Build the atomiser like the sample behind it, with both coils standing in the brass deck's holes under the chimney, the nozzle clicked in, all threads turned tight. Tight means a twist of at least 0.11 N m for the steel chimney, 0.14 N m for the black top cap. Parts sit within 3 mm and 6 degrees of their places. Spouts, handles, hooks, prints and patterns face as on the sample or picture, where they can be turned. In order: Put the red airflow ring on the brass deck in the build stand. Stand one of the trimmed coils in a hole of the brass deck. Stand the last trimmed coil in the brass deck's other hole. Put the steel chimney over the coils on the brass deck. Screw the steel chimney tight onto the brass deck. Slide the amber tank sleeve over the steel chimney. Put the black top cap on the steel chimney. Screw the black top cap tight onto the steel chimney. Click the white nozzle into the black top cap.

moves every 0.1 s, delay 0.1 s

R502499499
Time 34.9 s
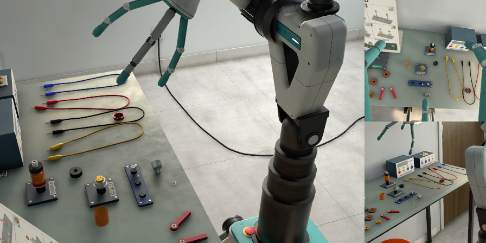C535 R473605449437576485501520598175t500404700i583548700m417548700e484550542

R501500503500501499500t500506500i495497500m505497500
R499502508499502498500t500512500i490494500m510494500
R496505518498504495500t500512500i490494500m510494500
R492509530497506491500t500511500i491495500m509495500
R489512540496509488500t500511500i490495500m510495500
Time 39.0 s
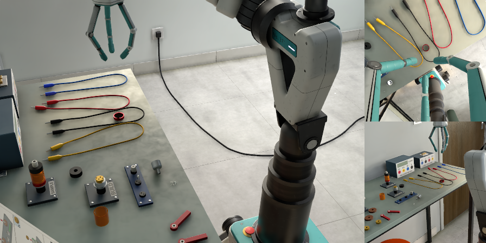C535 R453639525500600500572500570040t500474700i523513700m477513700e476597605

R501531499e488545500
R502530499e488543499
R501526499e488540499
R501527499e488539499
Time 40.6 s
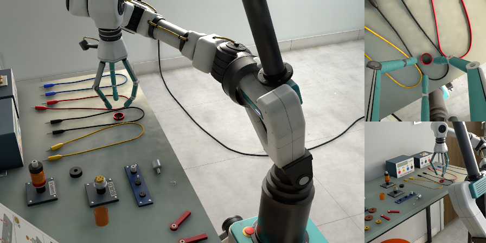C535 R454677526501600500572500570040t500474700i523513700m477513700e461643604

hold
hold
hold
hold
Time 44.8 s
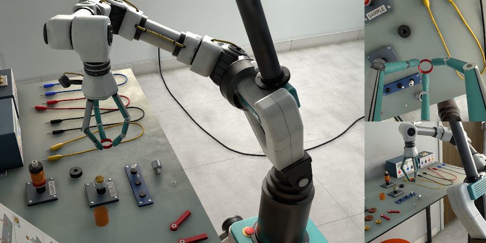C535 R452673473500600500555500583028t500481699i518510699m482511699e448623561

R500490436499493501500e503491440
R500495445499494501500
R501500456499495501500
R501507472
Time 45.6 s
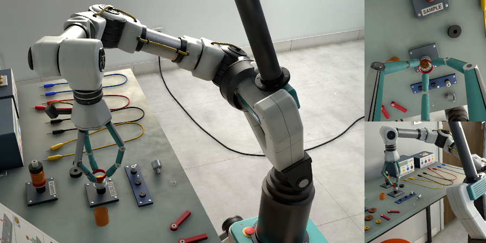C535 R452674446500600500547500588028t500481699i518510699m482511699e449621533

hold
hold
R501503499t500509497i489494497m511492496
R502507499t500516495i480488493m521487492
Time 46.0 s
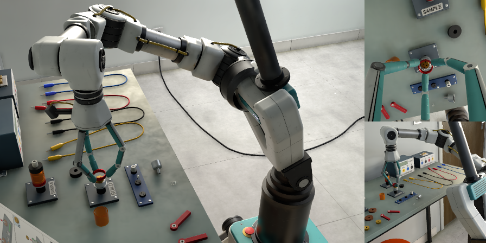C535 R452674447500600499547501588027t500481699i517510699m482510699e449621534

R502510499t500522492i473484489m528484488
R501511499m528484488
R501511499i475485489
R501511499t500520493m528483488
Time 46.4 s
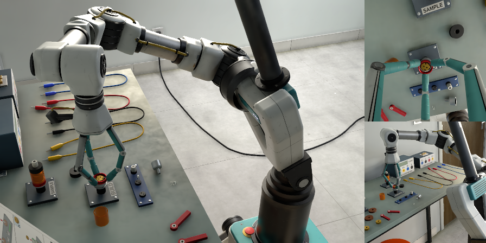C535 R452677446500600499547501588025t500482698i516510699m483510699e449622534

R502512499
R501512499
R501509499
hold
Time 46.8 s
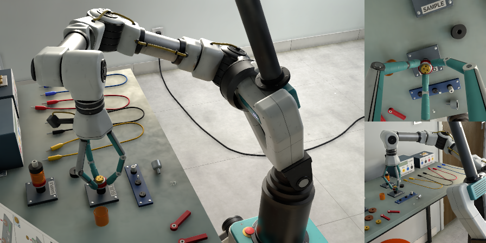C535 R452680446500600499547501588025t500482698i516510698m483511699e448624534

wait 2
R502502499m526482488
R502500499501499500500t500515496i481488493m520486492
Rt500505499i493496498m507495498
R502500499t500499500i500501500m500501500
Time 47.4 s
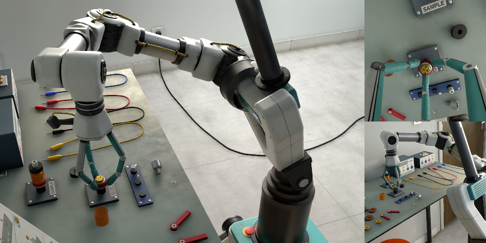C535 R452680446500600499547501588025t500482698i516510699m483511699e448624534

R502500499500500500500i501501500m499501500
Rt500499500i501501500m499501500
Rt500498500i501501500m498501500
Rt500496500i503501500m497502500
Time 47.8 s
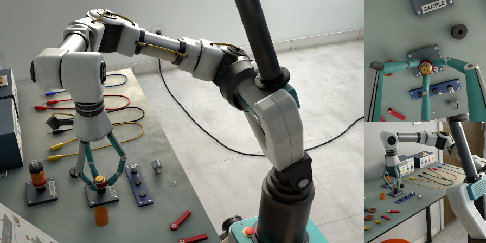C535 R452681446500600500547500588029t500480699i518511699m482512699e448624534

Rm498501500
R501499500i502501500m498500500
Rt500498500i502501500
hold
Rt500498500m499500500
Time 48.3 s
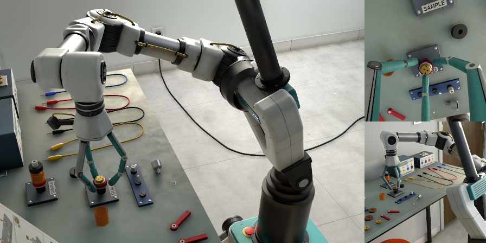C535 R452681446500600500547500588038t500475699i522513699m478513699e448624534

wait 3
R501493500
R502487500500501501500
R507481502500506503500
R513479504499513506500t500501500i499499500m502499500
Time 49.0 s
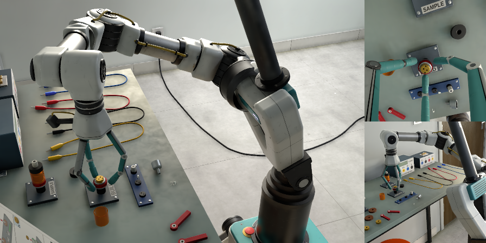C535 R452679446500600500547501588039t500474699i522513699m478513699e448623534

R521484507497521510500t500507500i494496500m507496500
R526491510496528513500t500500501i499499500m501499500
R529498511494532515500t500510498i486492496m513492496
R530501512493534515500t500501500i499499500m501499500e514473508
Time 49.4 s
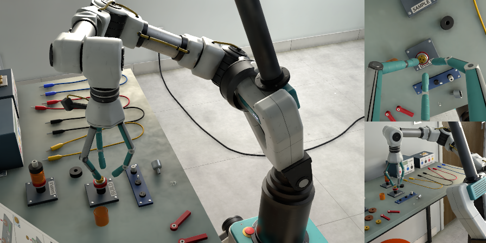C535 R457674448490599498564508577030t500478699i519511699m482511699e451617536

R530501512491534515500t500504500i498499501m502499501
R531501512489533515500t500501501i501501502m499501502
R531501512487533514500t500503501
R530503511486532514500t500513496i483490494m517490494
